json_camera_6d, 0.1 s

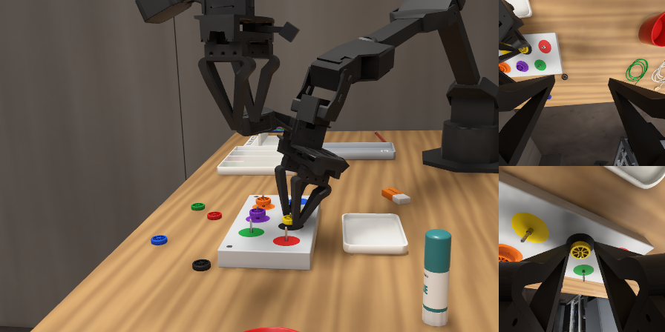R 59 71 792, -24 96 16, 29 23 -93, 30. L -7 -56 612, 1 98 21, -29 20 -94, 66. Camera 1105, -4 -97 -24
{"right": {"position": [0.059, 0.071, 0.792], "rotation": [0.925, 0.181, 0.333, 0.290, 0.226, -0.930], "gripper": 0.030}, "left": {"position": [-0.007, -0.056, 0.612], "rotation": [0.957, 0.048, -0.285, -0.289, 0.202, -0.936], "gripper": 0.066}}

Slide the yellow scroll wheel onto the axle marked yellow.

{"right": {"position": [0.058, 0.069, 0.793], "rotation": [0.925, 0.183, 0.333, 0.290, 0.227, -0.930], "gripper": 0.014}, "left": {"position": [-0.007, -0.056, 0.612], "rotation": [0.957, 0.047, -0.285, -0.289, 0.203, -0.936], "gripper": 0.066}}
